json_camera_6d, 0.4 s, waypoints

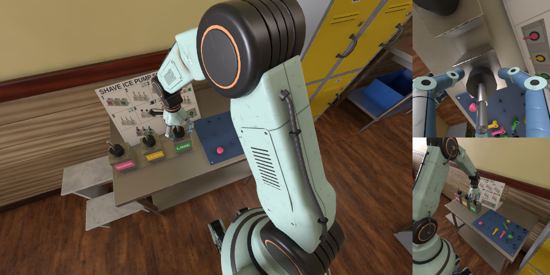R -122 -30 708, 0 55 84, 53 -71 46, 63, tips 0 -40 147, 35 19 147, -34 20 147. Base. Head -21 57. Camera 703, 0 -55 -84
{"arm": {"position": [-0.122, -0.030, 0.708], "rotation": [-0.849, -0.441, 0.292, 0.529, -0.712, 0.462], "gripper": 0.063, "thumb": [0.000, -0.040, 0.147], "index": [0.035, 0.019, 0.147], "middle": [-0.034, 0.020, 0.147]}, "base": [0.000, 0.000, 0.000], "head": [-0.371, 0.991]}

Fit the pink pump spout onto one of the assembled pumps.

{"arm": {"position": [-0.102, -0.052, 0.683], "rotation": [-0.849, -0.441, 0.292, 0.529, -0.712, 0.462], "gripper": 0.044, "thumb": [0.000, -0.028, 0.147], "index": [0.024, 0.014, 0.147], "middle": [-0.023, 0.013, 0.147]}, "base": [0.000, 0.000, 0.000], "head": [-0.371, 0.990]}
